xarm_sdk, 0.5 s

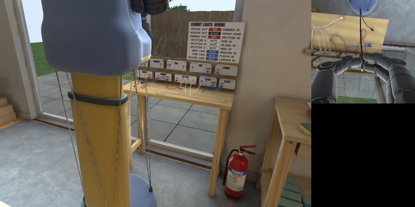R 620 75 1210, 10 -3 -99, 1 100 -3, 2, tips 0 -14 159, 15 8 161, -15 12 161. Camera -963 -661 1377, 86 34 -37, 38 -93 1
arm.set_servo_cartesian([620.0, 75.1, 1209.7, -178.5, 5.8, 179.5])
arm.set_gripper_position(11)
arm.move_thumb(0.0, -14.1, 159.0)
arm.move_index(15.2, 8.4, 160.7)
arm.move_middle(-15.2, 12.3, 161.0)

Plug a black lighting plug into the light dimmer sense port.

arm.set_servo_cartesian([620.0, -11.9, 1120.5, -178.6, 5.7, 179.6])
arm.set_gripper_position(0)
arm.move_thumb(0.0, 0.8, 149.1)
arm.move_index(15.2, -3.1, 153.6)
arm.move_middle(-15.2, -1.7, 153.1)
